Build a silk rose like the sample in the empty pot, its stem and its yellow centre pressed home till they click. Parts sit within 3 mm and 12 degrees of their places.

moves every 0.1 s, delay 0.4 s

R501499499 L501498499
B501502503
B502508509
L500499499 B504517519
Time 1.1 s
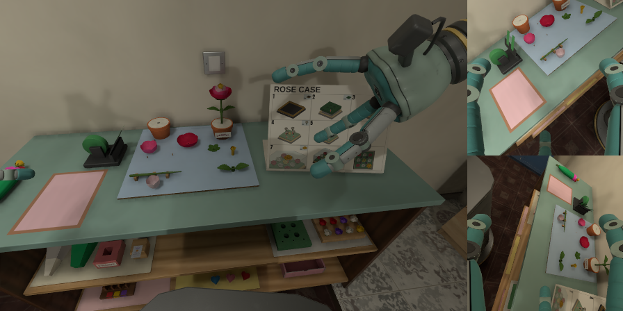C540 R527539316422562512506489599142t500418647i571541647m429541647e611560301 L396562313528564572596481480142t500582647i571459647m429459647e360585242 E503540

B505527528
B507536538
B508543546
B510549553
B510555559
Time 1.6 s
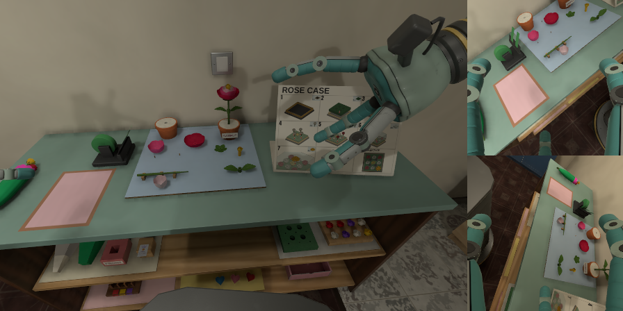C540 R526540316422561512506489599142t500418647i571541647m429541647e609560302 L395561313528564572596481480142t500582647i571459647m429459647e357585242 E503540

B511560564
B511563569
B511566571
B511567573
B511567572
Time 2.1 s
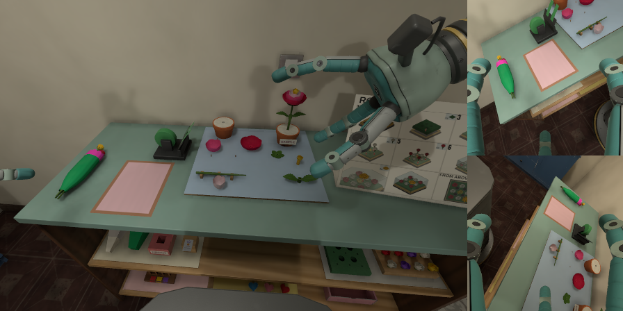C540 R526540316422562512506489599142t500418647i571541647m429541647e610560301 L396562313528564572596481480142t500582647i571459647m429459647e359585242 E503540

B511566571
B511564568
B511559564
L502498498 B510554559
B509548552
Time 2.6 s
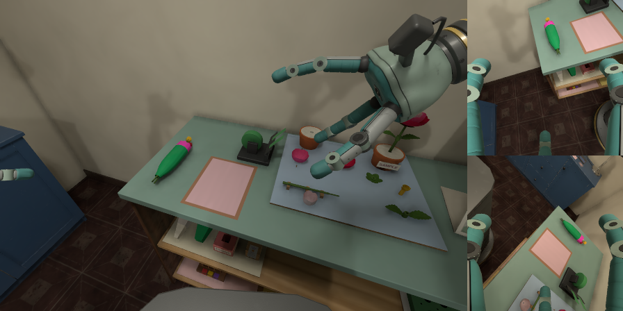C540 R527539315422562512506489599142t500418647i571541647m429541647e611560300 L396562313528564572596480480142t500582647i571459647m429459647e360585241 E503540

B508542545
B507534537
R503499498 B505525528
B504516518
B502508508
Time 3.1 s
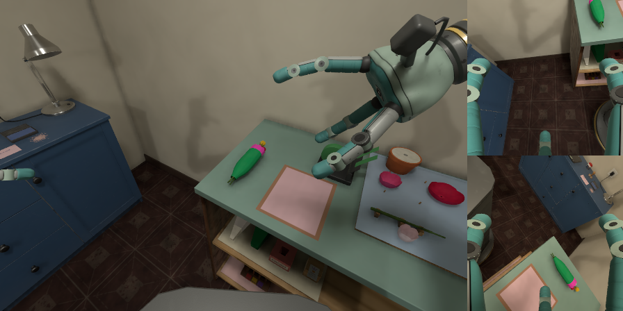C540 R527539315423562512506489599142t500418647i571541647m429541647e613560300 L396562313528564572596480480142t500582647i571459647m429459647e361585242 E504540

hold
hold
hold
hold
hold
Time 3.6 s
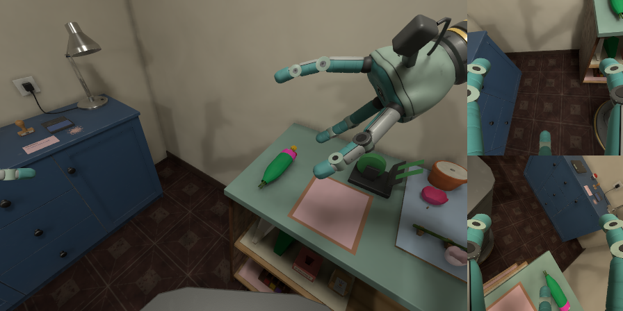C540 R528539315422562512506489599142t500418647i571541647m429541647e613560300 L397562313528564572596481479142t500582647i571459647m429459647e360584242 E504540

hold
hold
hold
hold
E488498
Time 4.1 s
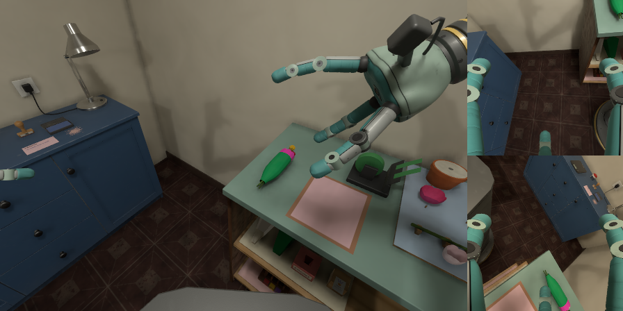C540 R527539316422562512506489599142t500418647i571541647m429541647e611560301 L396562313528564572596480480142t500582647i571459647m429459647e360585242 E503540

E463495
E430490
E397485
E371481
E356479
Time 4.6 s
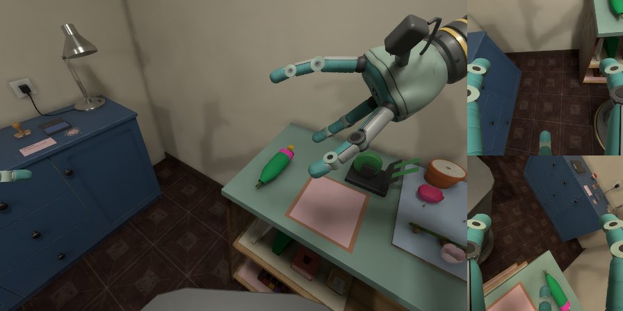C539 R523540317422562508502489599142t500418647i571541647m429541647e608560306 L392562308525564573597481484142t500582647i571459647m429459647e359585236 E501540

E353479
E363480
E385483
E418488
hold
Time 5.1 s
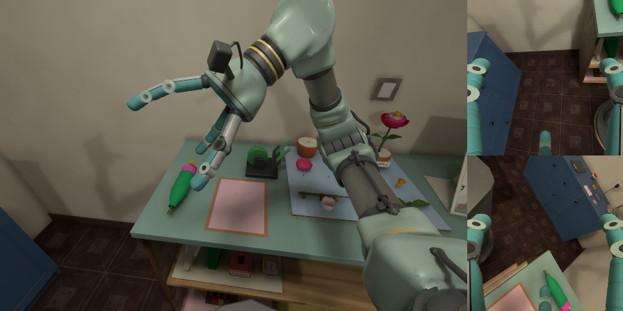C534 R466542313432562460442489581142t500418647i571541647m429541647e541562355 L366564228477564573587481545142t500582647i571459647m429459647e383587150 E464534

hold
hold
hold
hold
hold
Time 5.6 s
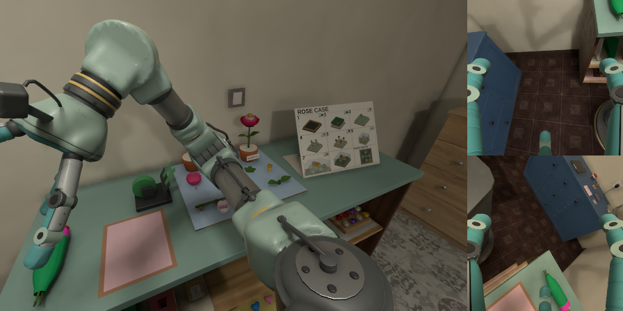C530 R434543291455562436414489550142t500418647i571541647m429541647e484564360 L378566172448564557561481577142t500582647i571459647m429459647e426588108 E440531

hold
R507505509501501499500t500507500i494497500m506497500
R514513519503502498500t500512500i490494500m510494500
R523523534506504496500t500511500i490494500m510494500
R531531545509506494500t500509499i491495499m509495499
R536537553512508492500t500506500i491495500m509495500
R538540556514510490500t500505500i490495500m509495500e571501516
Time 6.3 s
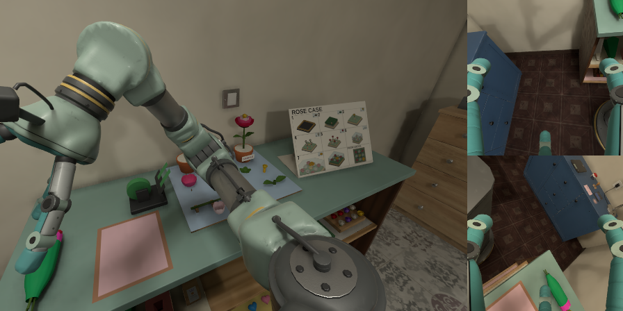C530 R435544292456563436414489550134t500425647i565538647m435538647e486564361 L379566171448564557560481577142t500582647i571459647m429459647e427588108 E439531

R539541556515512489500t500505500i490494500m510494500e570498511
R539541556517513489500t500507500i490494500m510494500
R539540556518514489500t500508500i490494500m510494500
R539541557519515489500t500508500i490494500m510494500
R539541557520516490500t500508500i490494500m510494500
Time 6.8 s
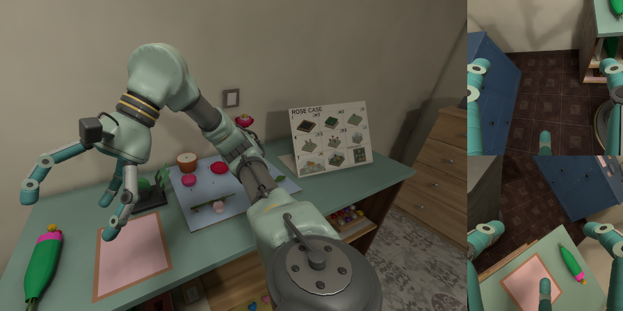C530 R447559312456576451419490557104t500436647i550529647m449529647e510566367 L379565171448564557560481577142t500582647i571459647m429459647e427588108 E439531

R539542556521517490500t500508500i490494500m510494500
R539541556521517492500t500509500i489494500m511494500
R539541556521518493500t500511500i489494500m511494500
R539541556521518494500t500512500i489494500m511494500
R539542556521518495500t500512500i489493500m511494500
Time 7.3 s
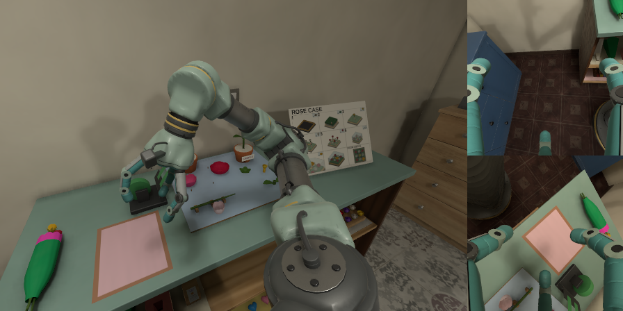C530 R461576335461590481430484569074t500449647i536521647m464521647e538562367 L378566171448564557560481577142t500582647i571459647m429459647e426588108 E439531

R539542556521516496500t500512500i490494500m510494500
R539542556521516497500t500513500i495497500m505497500
R539542556520514498500t500513500i496498500m504497500
R538542556518514499500t500504500i497498499m503498499
R537541555516512500500t500508496i487492493m514492493
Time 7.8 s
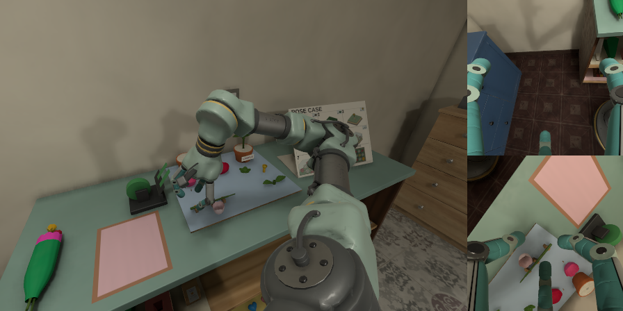C530 R476593358468594515446469578038t500466647i520512647m479512647e562554359 L378566171448564557560481577142t500582647i571459647m429459647e426588108 E439531

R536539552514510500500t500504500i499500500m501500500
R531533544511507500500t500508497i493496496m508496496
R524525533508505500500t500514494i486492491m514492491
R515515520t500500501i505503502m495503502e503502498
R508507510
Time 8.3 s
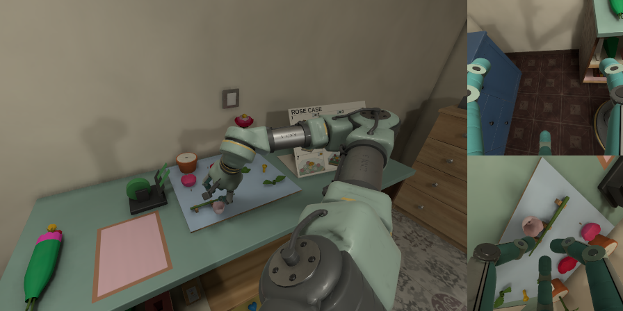C530 R490609381475587542459451577013t500480645i511506644m490506644e574544352 L378566172448564557560481577142t500582647i571459647m429459647e426588108 E439531

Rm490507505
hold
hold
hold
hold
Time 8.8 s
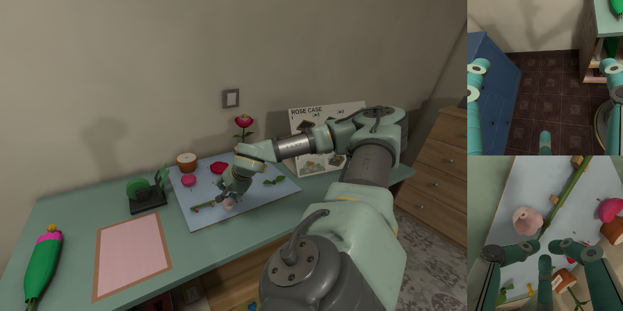C530 R496616390477584549463446575019t500482646i515509646m485509646e575544350 L378566172448564557560481577142t500582647i571459647m429459647e426588108 E439531

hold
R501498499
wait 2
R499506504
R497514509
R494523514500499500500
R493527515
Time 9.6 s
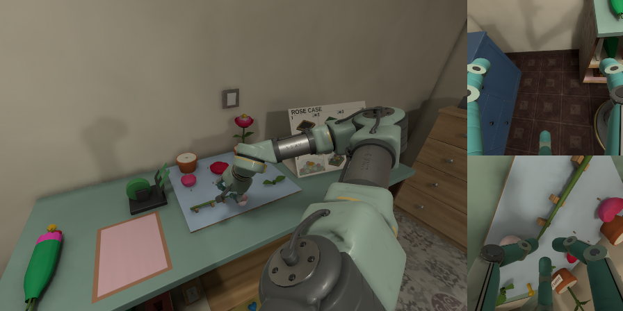C530 R496616390477584549463446575022t500481646i517510647m484510646e576544350 L378566172448564557560481577142t500582647i571459647m429459647e426588108 E439531

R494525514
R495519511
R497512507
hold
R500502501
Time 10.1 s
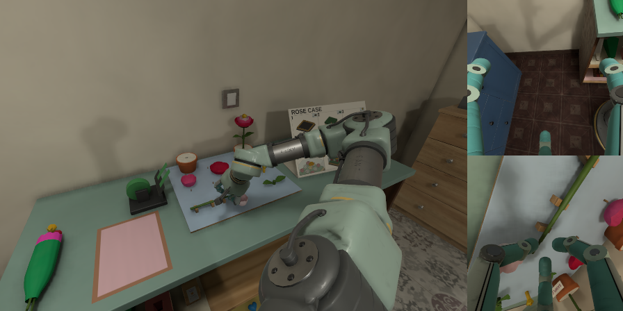C530 R494624395477584549462446575022t500481646i517510647m484510646e572548353 L378566172448564557560481577142t500582647i571459647m429459647e426588108 E439531

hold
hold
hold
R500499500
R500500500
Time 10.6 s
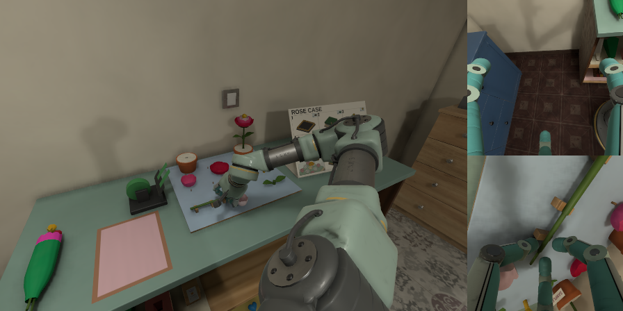C530 R493628397477584549462446575022t500481646i517510647m484510646e570550355 L378566171448564557560481577142t500582647i571459647m429459647e426588108 E439531

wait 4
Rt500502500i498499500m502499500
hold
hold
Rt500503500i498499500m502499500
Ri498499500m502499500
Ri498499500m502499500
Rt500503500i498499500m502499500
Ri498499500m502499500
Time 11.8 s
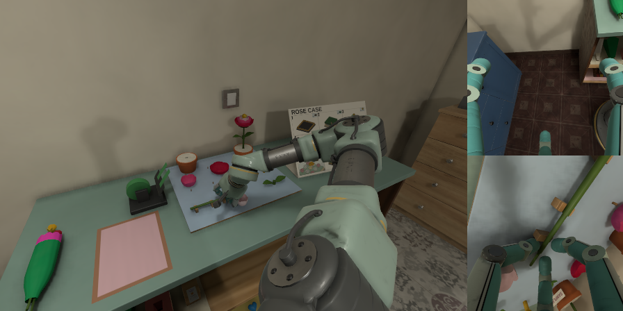C530 R493628397477584549462446575018t500483646i515509647m485509646e570550355 L378566171448564557560481577142t500582647i571459647m429459647e426588108 E439531

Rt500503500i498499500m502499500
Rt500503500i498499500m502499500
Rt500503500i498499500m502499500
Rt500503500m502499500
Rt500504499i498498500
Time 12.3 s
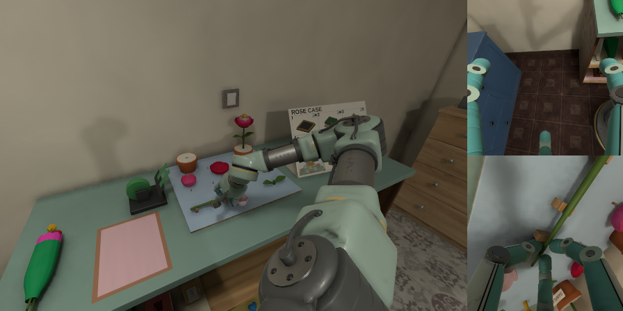C530 R493628397477584549462446575011t500487647i512507647m488507646e570550355 L378566171448564557560481577142t500582647i571459647m429459647e426588108 E439531

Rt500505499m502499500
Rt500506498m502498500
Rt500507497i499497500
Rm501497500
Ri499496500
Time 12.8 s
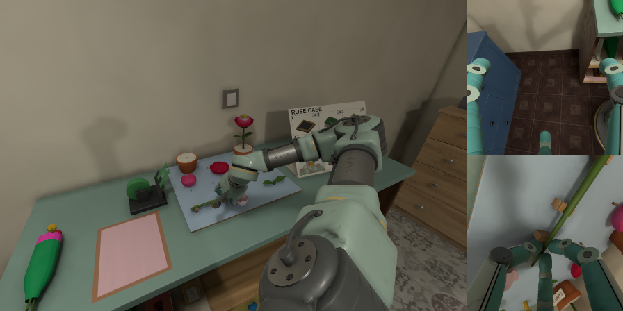C530 R493628397477584549462446575008t500488648i511507647m490506647e570550355 L378566172448564557560481577142t500582647i571459647m429459647e426588108 E439531

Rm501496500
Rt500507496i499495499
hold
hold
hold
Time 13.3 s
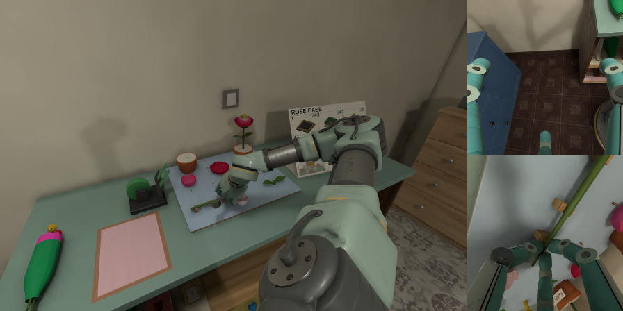C530 R493628397477584549462446575007t500488648i511506648m490506648e570550355 L378566172448564557560481577142t500582647i571459647m429459647e426588108 E439531

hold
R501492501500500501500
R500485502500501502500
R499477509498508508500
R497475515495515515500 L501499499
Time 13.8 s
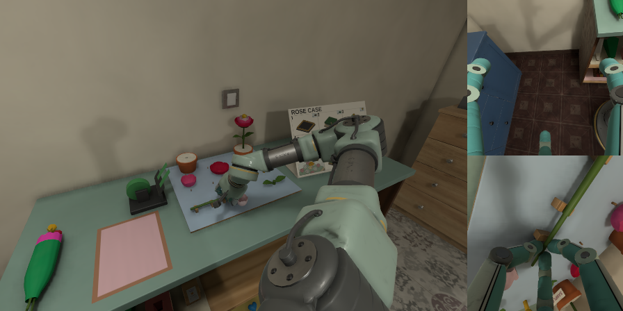C530 R493628397477584549462446575007t500488647i511506648m490505648e570550355 L378566172448564557560481577142t500582647i571459647m429459647e426588108 E439531

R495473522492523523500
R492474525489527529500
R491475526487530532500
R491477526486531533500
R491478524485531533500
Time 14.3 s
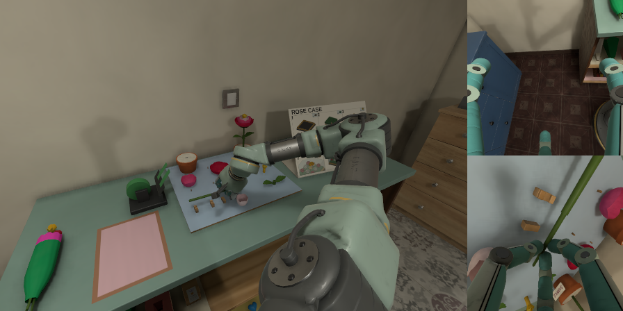C530 R492621401472583549479445581007t500488647i511506648m490506648e572548353 L378566171448564557560481577142t500582647i571459647m429459647e426588108 E439531

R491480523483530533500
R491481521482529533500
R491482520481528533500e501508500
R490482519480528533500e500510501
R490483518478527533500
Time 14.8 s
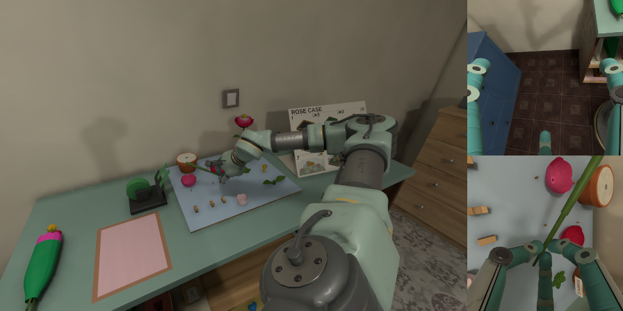C530 R488612410457577548534465587007t500488647i511506648m490506648e574549352 L378566171448564557560481577142t500582647i571459647m429459647e426589108 E439531

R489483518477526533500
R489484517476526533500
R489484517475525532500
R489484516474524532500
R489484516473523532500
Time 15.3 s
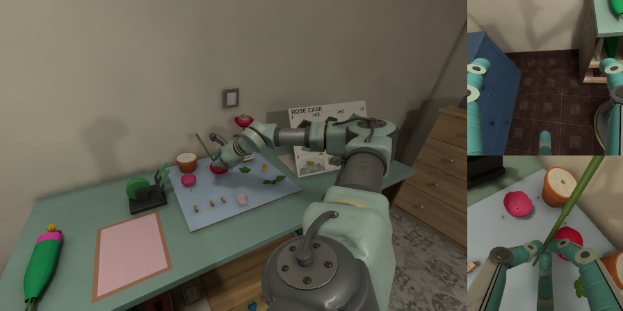C530 R483605418443568547571512570007t500488647i511506648m490506648e574552352 L378565171448564557560481577142t500582647i571459647m429459647e426588108 E439531

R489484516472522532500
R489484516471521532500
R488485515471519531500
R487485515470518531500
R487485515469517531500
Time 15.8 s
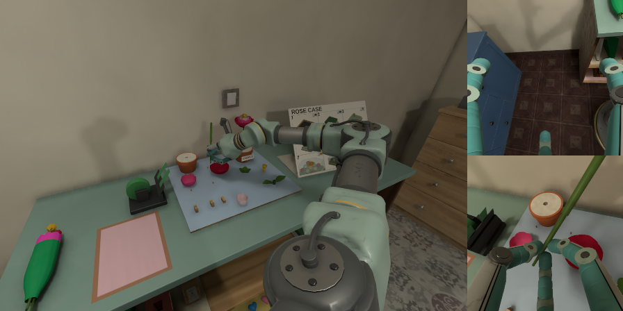C530 R478599425431556545571562532007t500488647i511506648m490506648e572554354 L378565171448564557560481577142t500582647i571459647m429459647e426588108 E439531

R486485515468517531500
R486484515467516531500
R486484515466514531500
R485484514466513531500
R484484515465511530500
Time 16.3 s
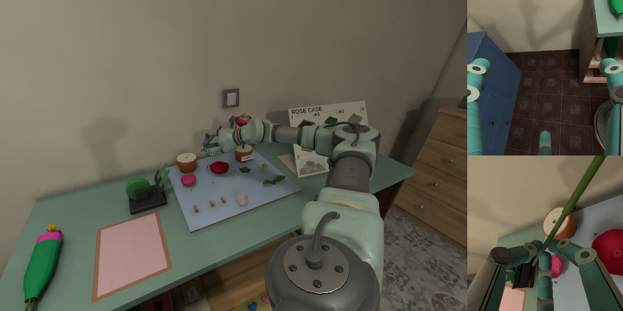C530 R472594431421543543541590485007t500488647i511506648m490506648e568556356 L378565171448564557560481577142t500582647i571459647m429459647e426588108 E439531

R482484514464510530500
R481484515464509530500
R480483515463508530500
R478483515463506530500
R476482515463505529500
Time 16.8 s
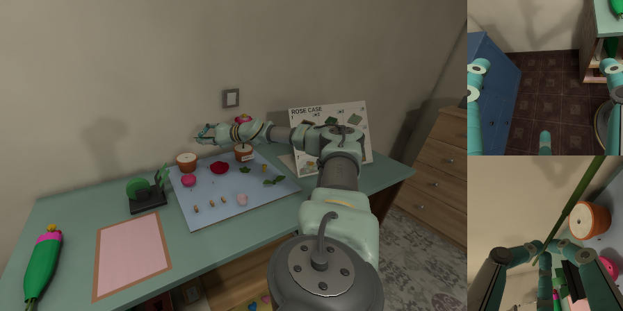C530 R466588437413529540499580440007t500488647i511506648m490506649e561559360 L378565171448564557560481577142t500582647i571459647m429459647e426588108 E439531

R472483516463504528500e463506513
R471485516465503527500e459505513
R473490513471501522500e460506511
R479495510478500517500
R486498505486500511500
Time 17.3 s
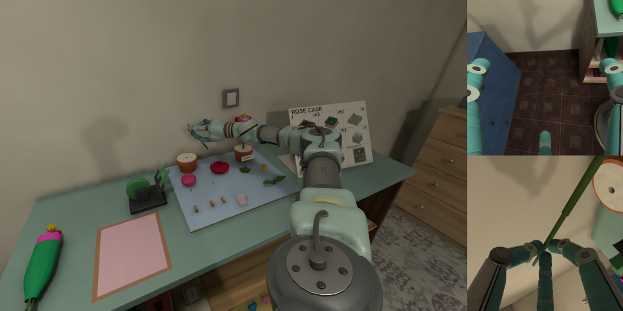C530 R457582443408513537469534411007t500488647i511506648m490506649e551561364 L378565171448564557560481577142t500582647i571459647m429459647e426588107 E439531

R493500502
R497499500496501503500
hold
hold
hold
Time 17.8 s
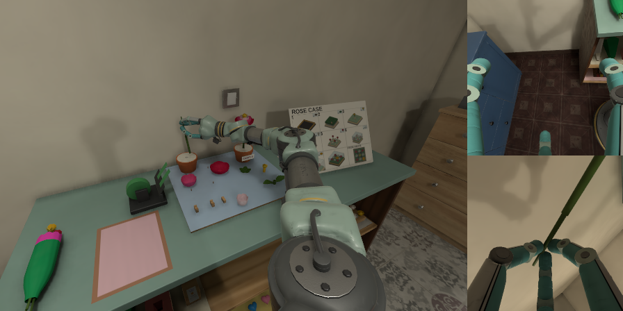C530 R449580447407503536464499407007t500488647i511506648m490506649e540563367 L378565171448564557560481577142t500582647i571459647m429459647e427588107 E439531

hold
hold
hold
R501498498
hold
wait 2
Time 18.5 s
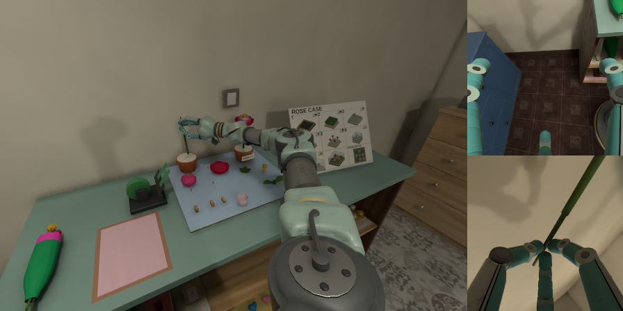C530 R448580447407503536464497407007t500488647i511506648m490506649e539564367 L378565171448564557560481577142t500582647i571459647m429459647e426588107 E439531

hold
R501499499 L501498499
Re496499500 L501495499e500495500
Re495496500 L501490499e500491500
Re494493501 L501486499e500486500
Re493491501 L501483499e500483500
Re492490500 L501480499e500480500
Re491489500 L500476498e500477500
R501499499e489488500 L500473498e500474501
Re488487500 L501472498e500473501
